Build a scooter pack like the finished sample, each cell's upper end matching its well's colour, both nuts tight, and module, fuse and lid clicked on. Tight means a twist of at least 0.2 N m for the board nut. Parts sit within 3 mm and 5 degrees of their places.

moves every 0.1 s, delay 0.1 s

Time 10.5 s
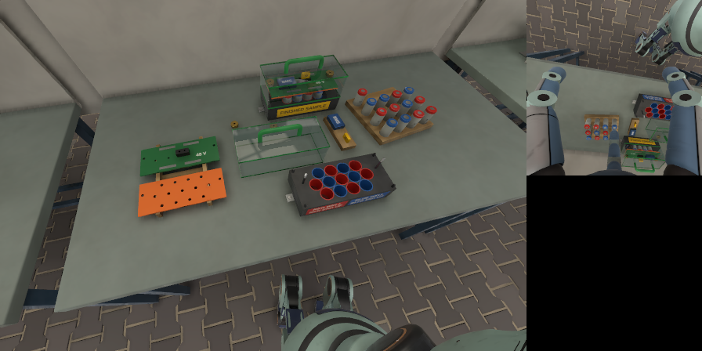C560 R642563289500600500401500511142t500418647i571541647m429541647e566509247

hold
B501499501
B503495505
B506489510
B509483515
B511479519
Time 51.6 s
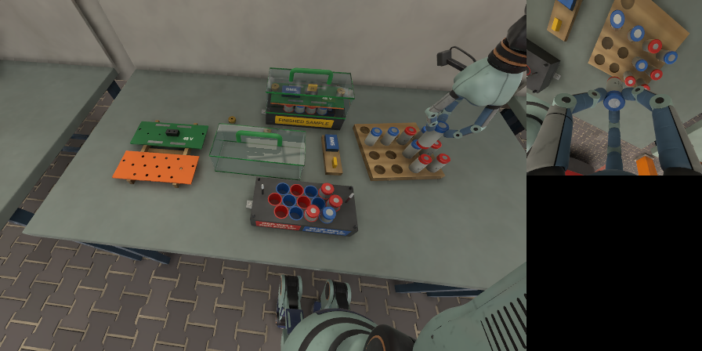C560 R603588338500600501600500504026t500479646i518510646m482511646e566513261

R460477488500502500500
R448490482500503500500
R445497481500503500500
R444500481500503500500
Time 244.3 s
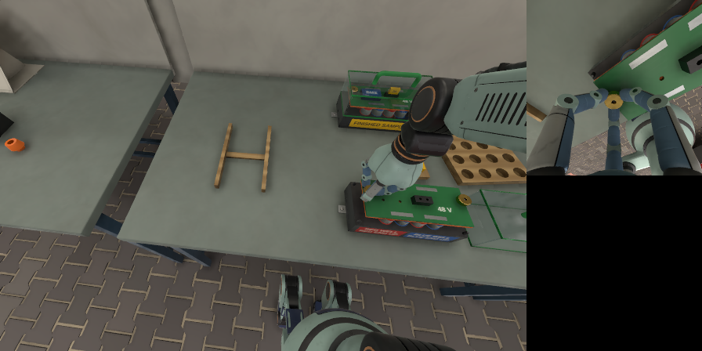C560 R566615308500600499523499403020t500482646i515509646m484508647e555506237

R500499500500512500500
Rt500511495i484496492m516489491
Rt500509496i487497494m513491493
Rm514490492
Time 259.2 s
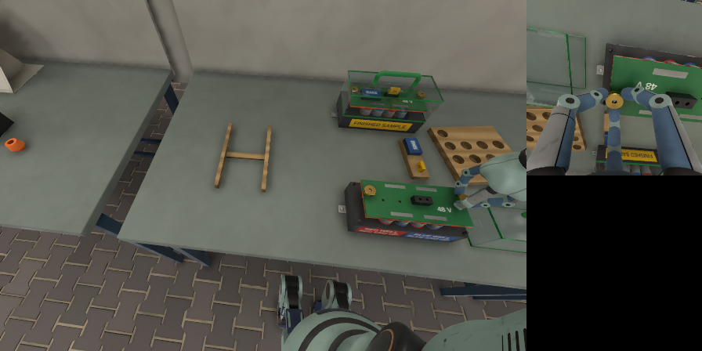C560 R621615302500600500412500547024t500481648i517510646m482511647e566510251

R499500500500521500500t500503499i499500500m502499499
R500500500500540500500t500513495i489494494m513492494
R500500500500548500500t500522490i478488486m524486486
R500500500500550500500t500526485i470484478m529481478
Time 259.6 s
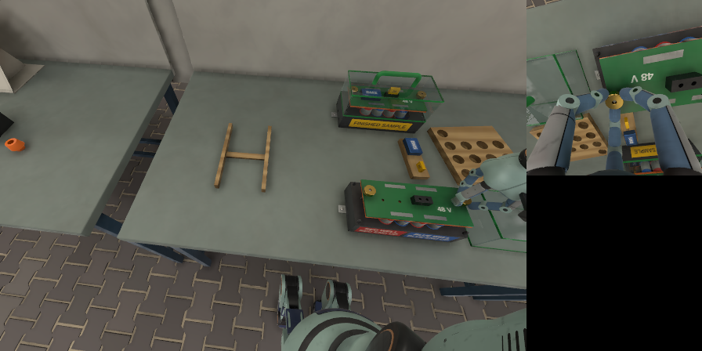C560 R621615302500600500438500578020t500483646i516507646m484511646e566510251

R500500500500550500500t500520489i475490485m521483485
R500500500500551500500t500518490i475493485m519482486
R500500500500550500500m518481487
R500500500500550500500t500517491i476495487m516481488
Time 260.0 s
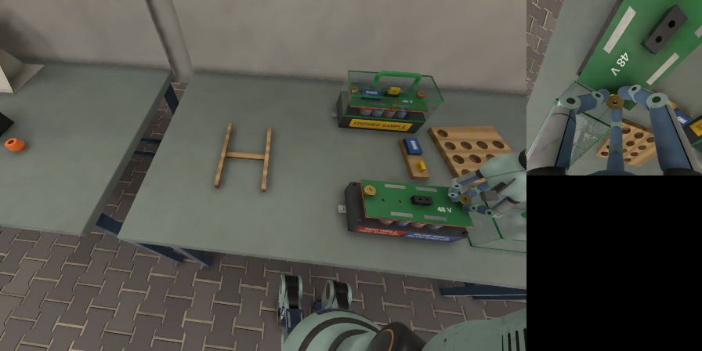C560 R621616302500600500508500600019t500484646i517505646m486513646e566510251

R500499500500551500500t500518490i474494485m517480486
R500500500500549500500t500521489i471493483m520478484
R501500500500542500500t500523487i469491480m523477481
R501499500500535500500t500524486i467491478m524476479
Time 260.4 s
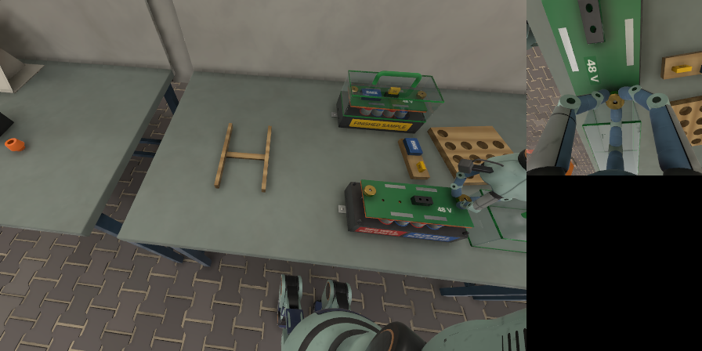C560 R621616302499600500572500569019t500484646i517506646m486512646e566510251

R501500500500531499500
R501500500500530499500
R501499499500531500500
R501499499500530500500i467493478m523475479
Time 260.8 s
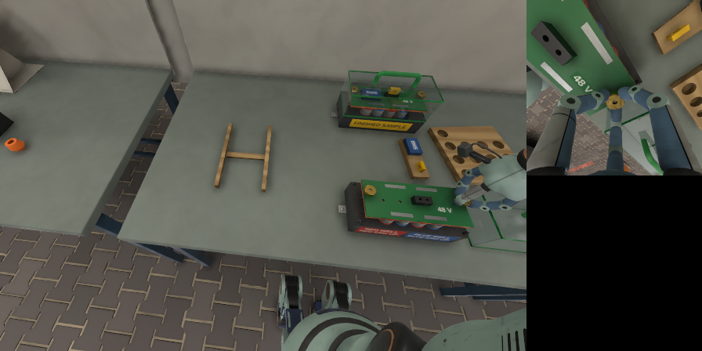C560 R621616303500600500596500529018t500484646i517506645m486512646e566510251

R501500499500522500500
R501500499500514500500
R501499499500511500500t501524486i466494478m523474479
R501499499500511500500
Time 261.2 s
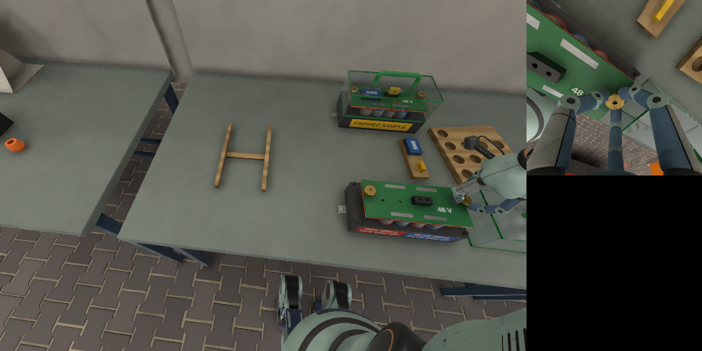C560 R621616303500600500600500500018t500484646i516506645m486512646e566510251

R501500498500511500500
R501500498500510499500
R501499498500510499500t501524486i466495478m522473479
R501499498500511500500
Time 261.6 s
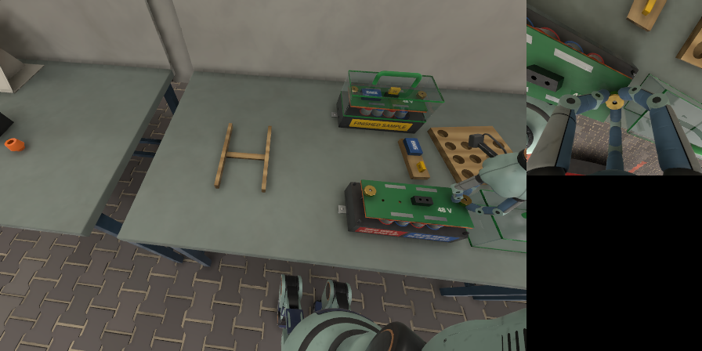C560 R621616303500600500599500484018t500484646i516506645m486511646e566510251

R501500498500511500500
R501500498500510500500
R501499498500510500500t501524486i465496478m522472479
R501499498500511500500
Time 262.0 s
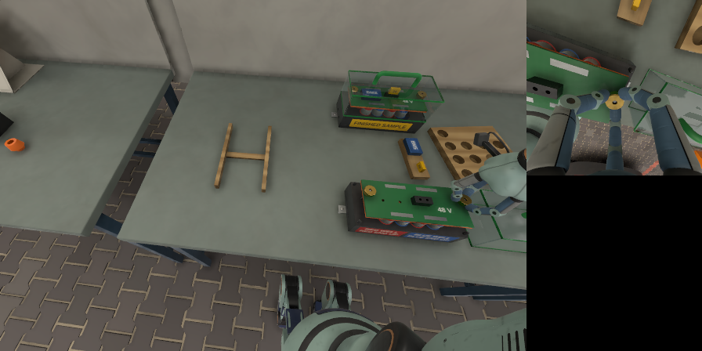C560 R621616303500600501595500470018t500484646i516506645m485511646e566510251

R500500498500511500500
R500500498499511500500
R500499498499511500500
R500499497500510500500
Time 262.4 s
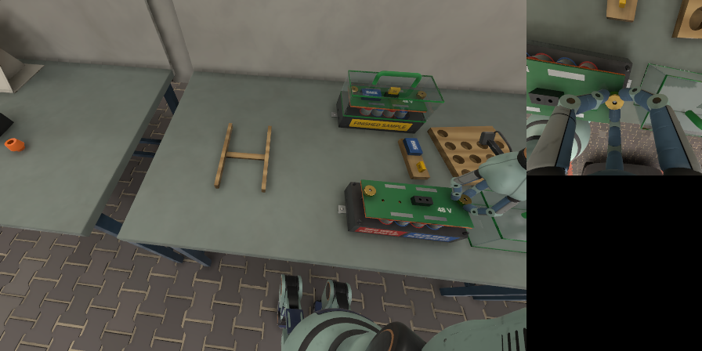C560 R621616303500600500589500455018t500484646i515507645m484510646e566510251

R500500497500510500500
R500500497500511500500
R500500499500497500500
Rt501524486i465496478
